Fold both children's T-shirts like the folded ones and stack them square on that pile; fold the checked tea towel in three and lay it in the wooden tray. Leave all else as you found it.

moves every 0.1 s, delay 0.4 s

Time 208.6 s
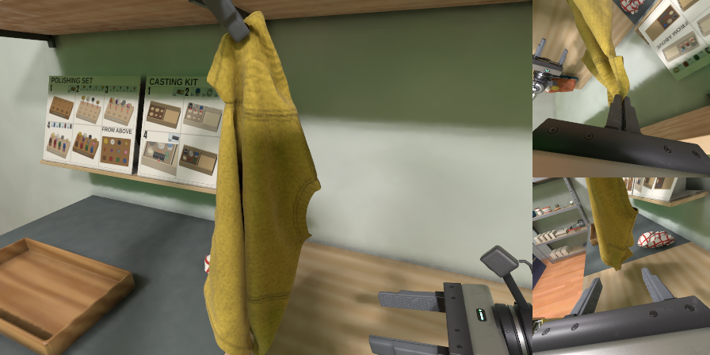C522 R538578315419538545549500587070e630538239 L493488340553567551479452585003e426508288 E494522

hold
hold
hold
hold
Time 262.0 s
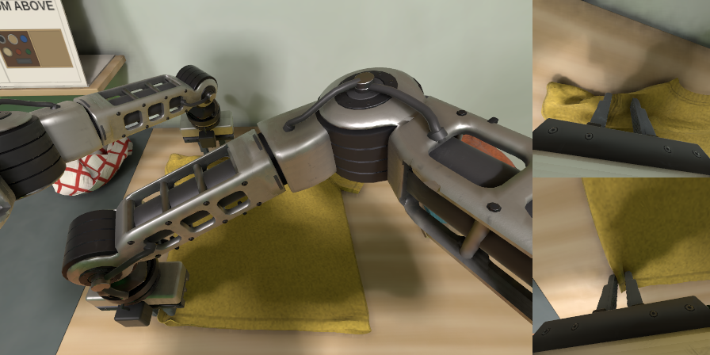C548 R459616282500600500600500503015e524536300 L468614374499598521600498509033e429549303 E500548

R500503500500499500497
hold
hold
hold
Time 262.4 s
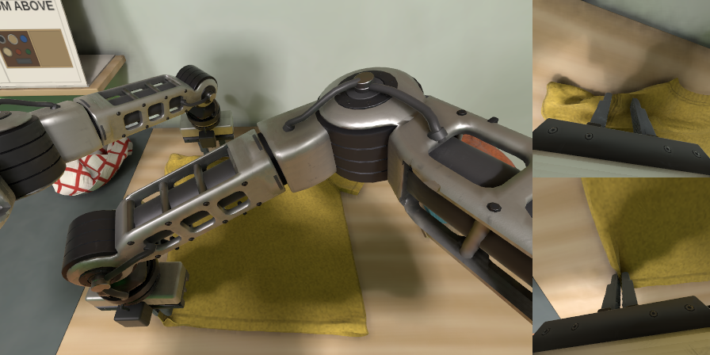C548 R459616282500600500600500503005e524536300 L468614374499598521600498509033e429549303 E500548

hold
R500503500500500500504
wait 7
L500501500
hold
L499501502
L498501504
L498500506
L498500507
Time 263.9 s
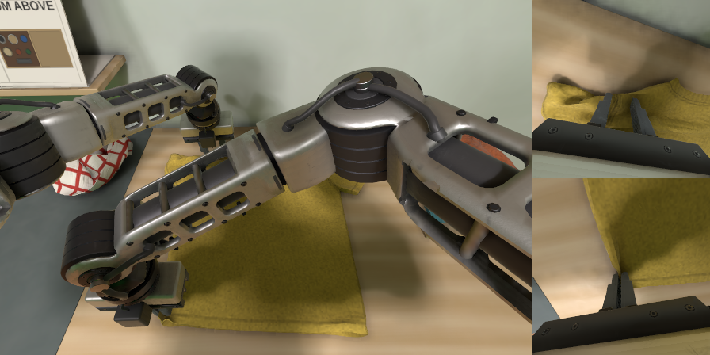C548 R459616282500600500600500504003e524536300 L468614374499598521600498509033e429549303 E500548

L497500507
L497500507
L498500507500500499500
L498500507
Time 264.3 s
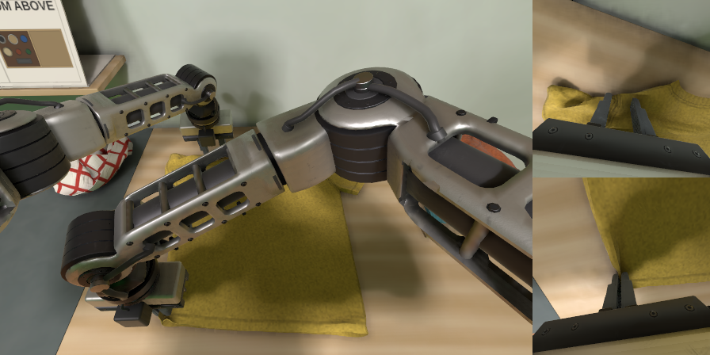C548 R459616282500600501600500504003e524536300 L467614376500598521600498509033e430549303 E500548

L498500505
hold
hold
hold
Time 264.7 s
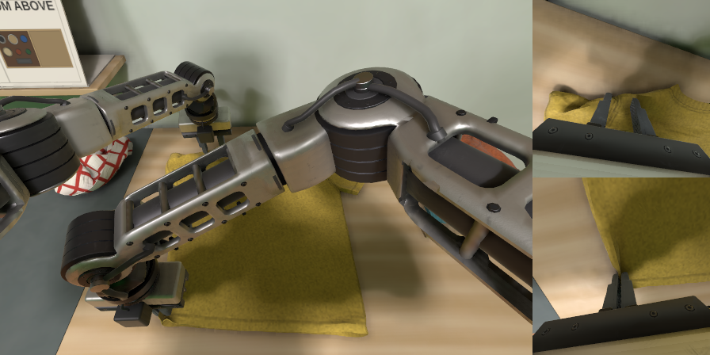C548 R459616282500600500600500504003e524536300 L466614379500598521600498509033e433548304 E500548

L497492499
L494484497499500501500
L487480494498501501500
L481482492496502501500
L473486489495502500500
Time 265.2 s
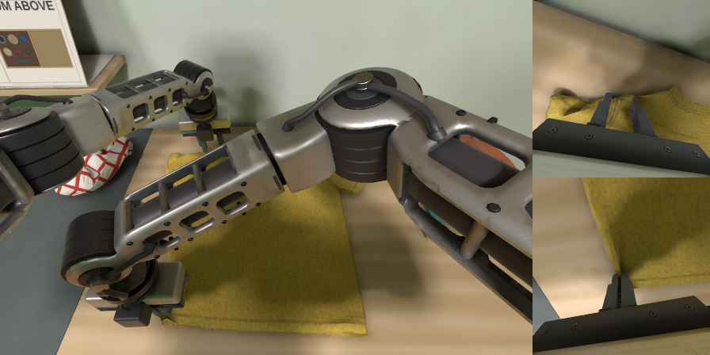C548 R459616282500600500600500504003e524536300 L466614380500598521600498509033e434548304 E500548

L469490487494502500500
L466495486494502500500
L468500487494502500500
L473504489495502500500
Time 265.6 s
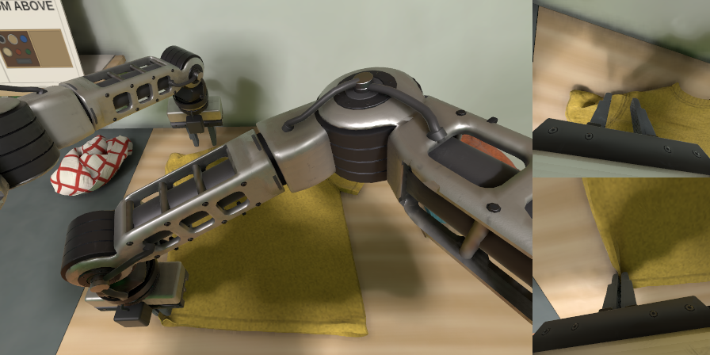C548 R459616282500600500600500504003e524536300 L460607377499598518600499508033e428545304 E500548

L481506492496501500500
L490504496
L497502499
hold
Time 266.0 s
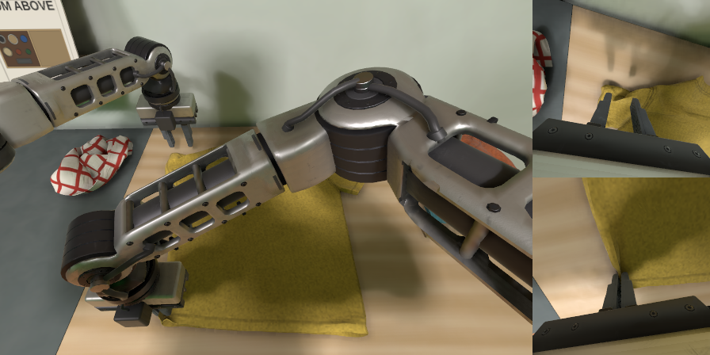C548 R459616282500600500600500504003e524536300 L447604372500599510600500505033e417543301 E500548

hold
hold
hold
L500500501
hold
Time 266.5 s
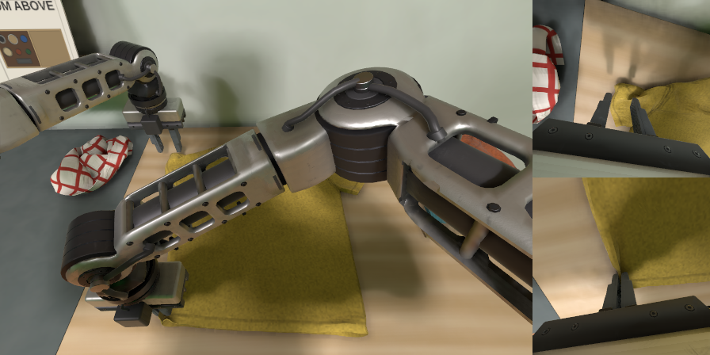C548 R459616282500600500600500504003e524536300 L442606369500600507600500504033e414544299 E500548

L500500501
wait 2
L499509500500501500500
L499518499
L499523499
L499521500
L500513500
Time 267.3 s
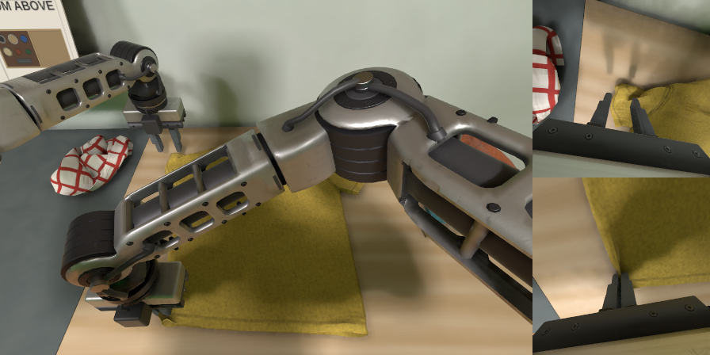C548 R459616282500600500600500504003e524536300 L442606370500600507600500504033e415544300 E500548

hold
hold
L499500500
hold
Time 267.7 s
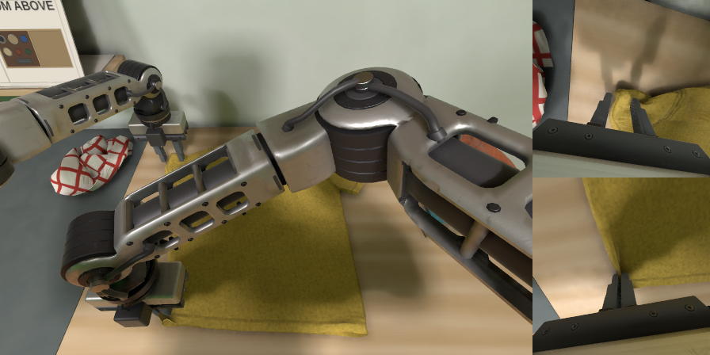C548 R459616282500600500600500504003e524536300 L441614369500600507600500503033e416547299 E500548

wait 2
L500501500
L500502500
hold
L500502500
L500503500
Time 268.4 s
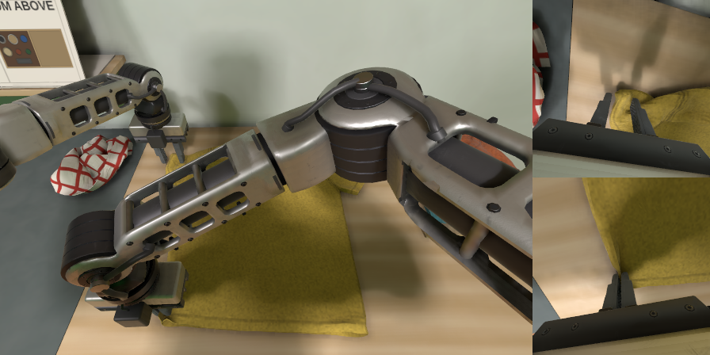C548 R459616282500600500600500504003e524536300 L441615369500600507600500503033e416548299 E500548

hold
hold
L499503500
hold
hold
L500503500500500500495
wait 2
L499503500500500501495
hold
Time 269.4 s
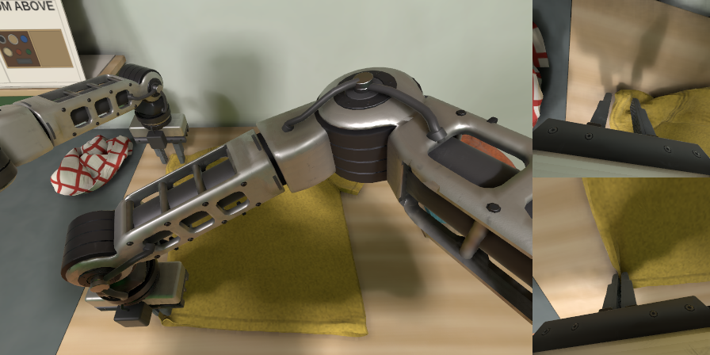C548 R459616282500600501600500504003e524536300 L441615370500600507600500503033e416548299 E500548

L498504500499500501495
hold
L498503500500500500495
hold
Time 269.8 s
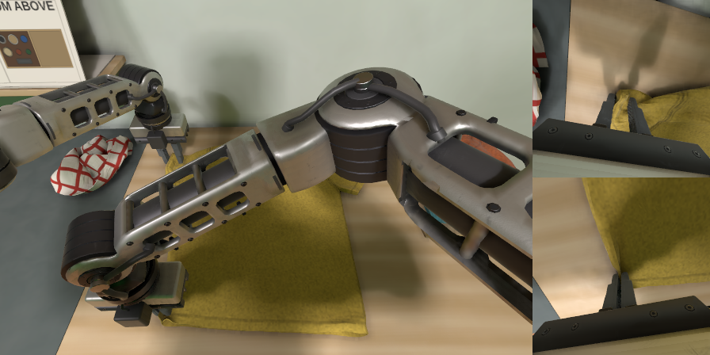C548 R459616282500600501600500504003e524536300 L442615370500600507600499503024e416548299 E500548

L499504500500499501495
hold
L499504499500500501497
hold
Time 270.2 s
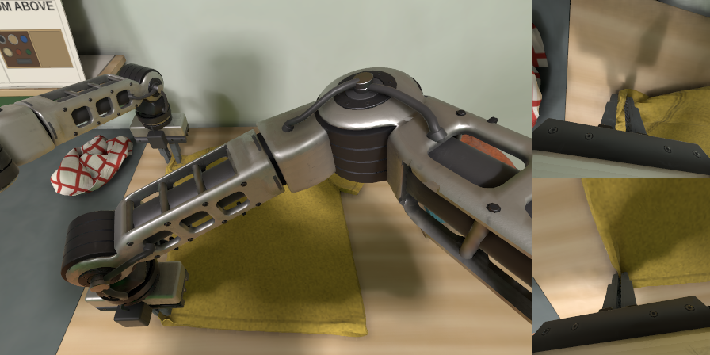C548 R459616282500600501600500504003e524536300 L442615370500600507600499503014e417548299 E500548

L499504500499500500497
hold
hold
hold
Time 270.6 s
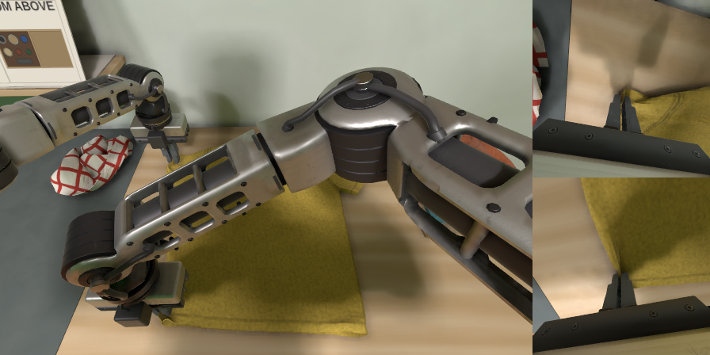C548 R459616282500600501600500504003e524536300 L442615370500600507600500504004e416548299 E500548

hold
L499504500500500500504
hold
hold
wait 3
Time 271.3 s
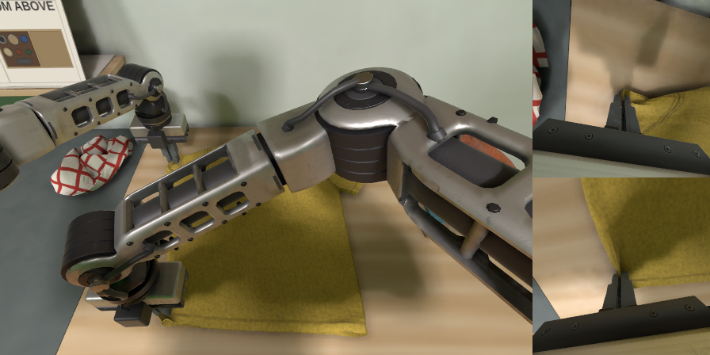C548 R459616282500600501600500504003e524536301 L442615370500600507600500504003e417548300 E500548

R501500500499500502500 L500497499501500501500
R501497500499500503500 L501489499502500502500
R502494500499500505500 L505480500503501503500
R504491499500500506500 L509475500503501503500
R505490500500501506500 L512476500503501503500
R505491500500500506500 L514478500503500503500
R506493500499500506500 L519481500503500502500
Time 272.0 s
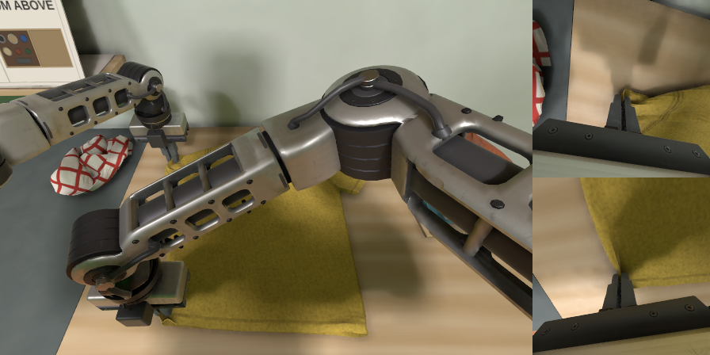C548 R459615281498600500600502504003e526536301 L442613369499600508600501504003e415547299 E500548

R508494500500500505500 L523482500502501502500
R509494500500500505500 L524485501502501503500
R509495500500500505500 L525488501503501503500
R509496500500500505500 L526491500503501502500
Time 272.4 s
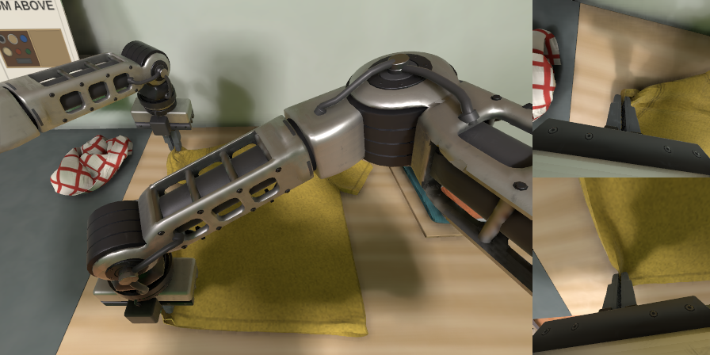C548 R461611281489599500599511504003e532534304 L447603369495599513600505503003e414543299 E500548

R510496500500500505500 L527492500503501502500
R510498500500500505500 L528494500502500502500
R510499500500500505500 L528497500502500502500
R510500500499500505500 L527501501503501502500
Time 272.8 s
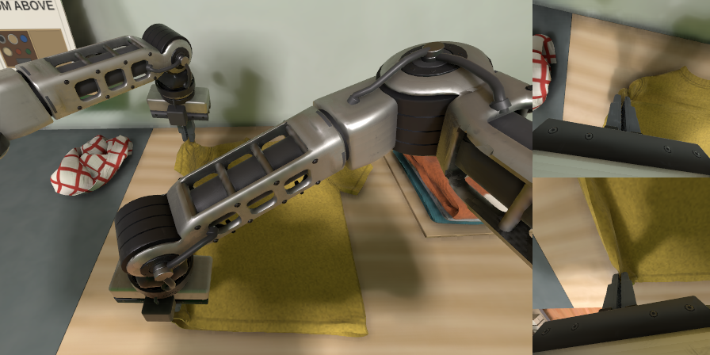C548 R464608282481598500598519504003e539533306 L457597369491598517600509502003e419540302 E500548

R510500500499500506500 L527503501503501502500
R509501500500500506500 L528504501503501502500
R509501500500500505500 L527506500503501503500
R509502500500500505500 L526510500503500503500
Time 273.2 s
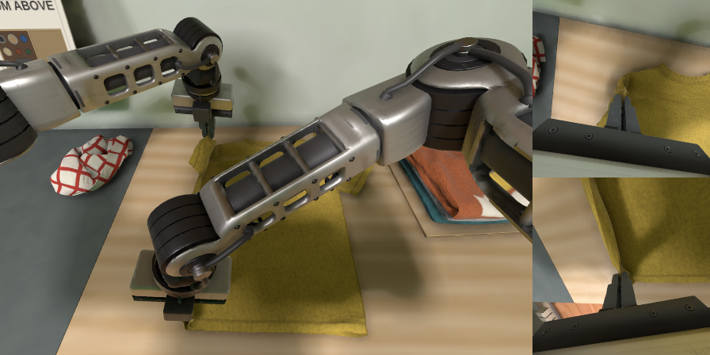C548 R469607282474596500596526504003e547533307 L469594369488597520599512502003e427538305 E500548

R509503500500500506500 L525513500503500503500
R508505500500500506500 L522516500503501502500
R507506500500500506500e516506498 L518519500503501502500
R505507500500500507500 L515521501504501503500
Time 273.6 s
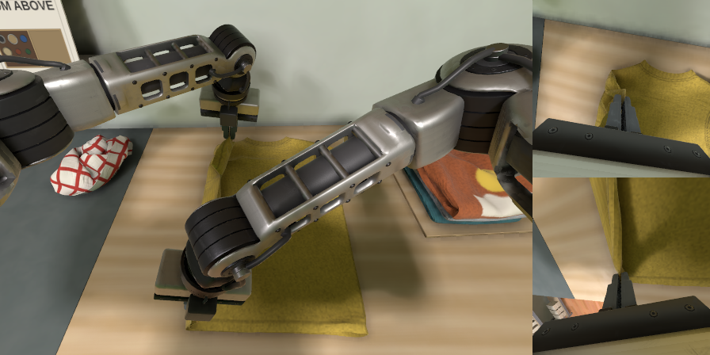C548 R473607282466594499594534503003e555534308 L480596370485596525599515501003e436539306 E500548

R504508499500500507500 L512523500504501503500
R503507500500500505500 L508521500503501502500
R502506500500500504500 L504517500502501502500
L501510500
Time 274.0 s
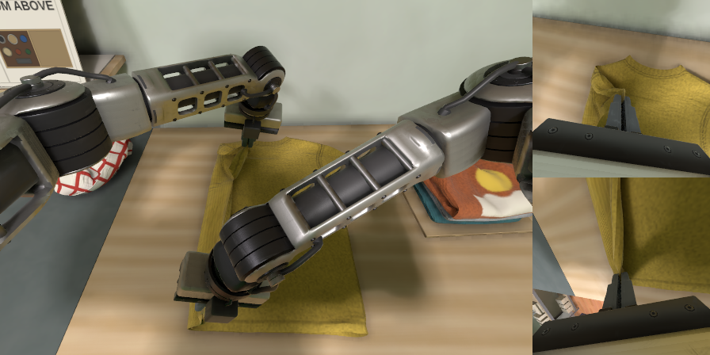C548 R476609282458591499591542503003e563537307 L490602370482594529598519501003e446542306 E500548

hold
L500500500
hold
hold
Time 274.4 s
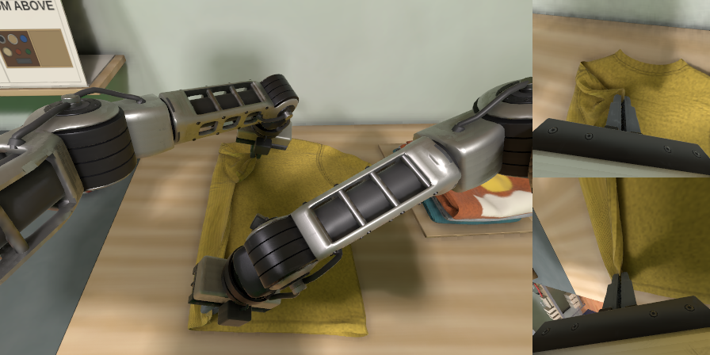C548 R477612282450587499587550503003e569542306 L493611370479592533597522501003e452546305 E500548

R501498500 L503495500500500499500
R503495500500500501500 L506491500
R505494501500500502500 L509489501501501499500
R506494501501499502500 L511489501502502498500
R506496500501500502500 L512492501502502498500
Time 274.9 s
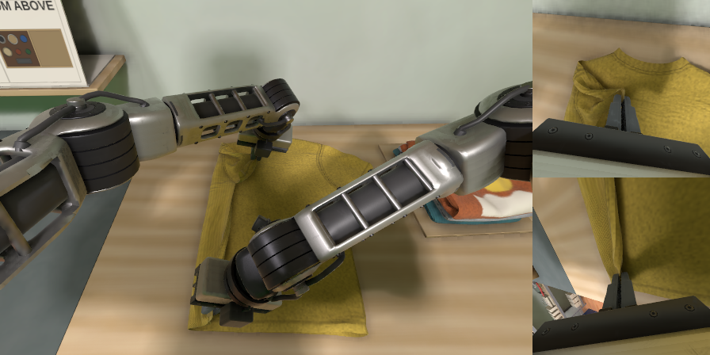C548 R478612281450586499586550503003e569542306 L494612370478592534597523501003e452547305 E500548

R506498500500500503500 L512497500502502498500
R507502500500500503500 L514503500503502497500
R507504500500500503500 L513507500503502497500
R506505500500500503500 L511509500503502498500
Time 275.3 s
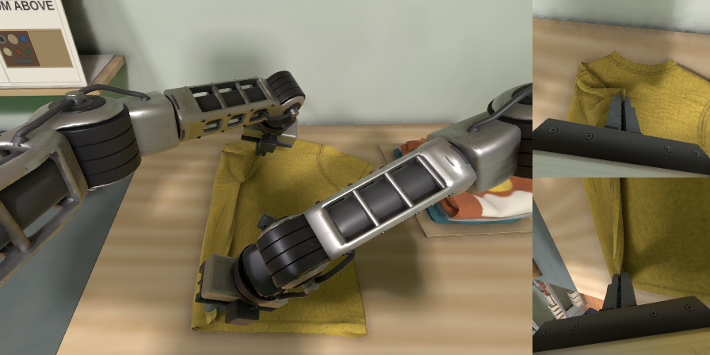C548 R479610282448586499585552504003e573541305 L497608370481592535598520500003e453545305 E500548

R505505500500500503500e508504496 L508508500503502498500
L505505500
L501502500
hold
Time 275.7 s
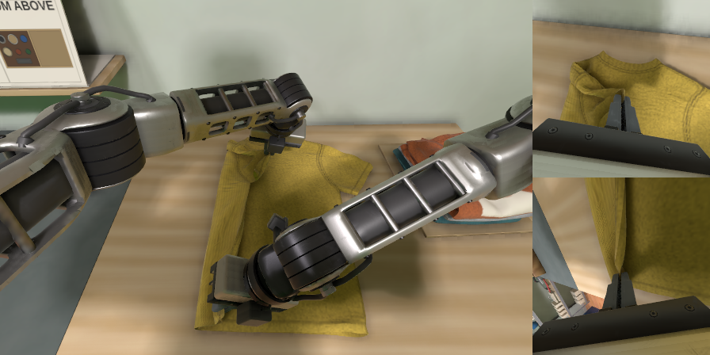C548 R482610282445583500583555504003e578543304 L503608370485591539599517498003e455546305 E500548

hold
hold
hold
R500501500500500500515 L499500500500500500514
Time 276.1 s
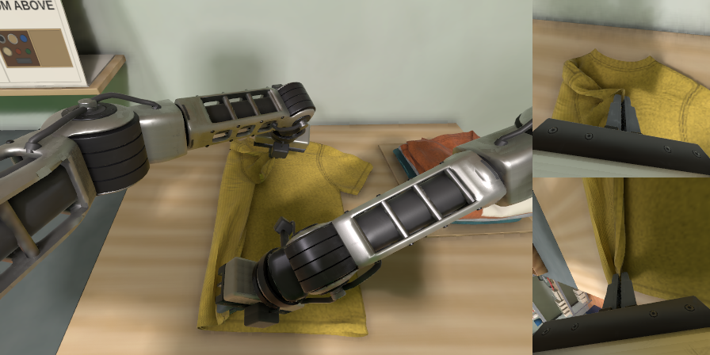C548 R483612282443582500582557504003e580543303 L505610370488590542599515496003e455547305 E500548

hold
R500500500 L500500500
hold
hold
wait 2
